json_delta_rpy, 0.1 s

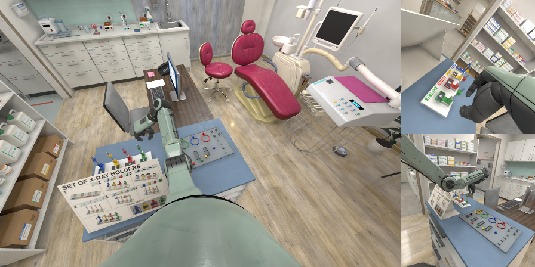R 627 356 181, 1 13 -99, -31 94 12, 15, tips 19 32 149, 20 80 150, 8 53 90, -14 48 79. Base. Camera 105 2 871, 64 2 -77, 3 -100 0

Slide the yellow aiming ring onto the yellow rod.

{"arm": {"position": {"x": 11.6, "y": -16.0, "z": -7.4}, "rotation": {"roll": -0.1, "pitch": -2.4, "yaw": 0.2}}}
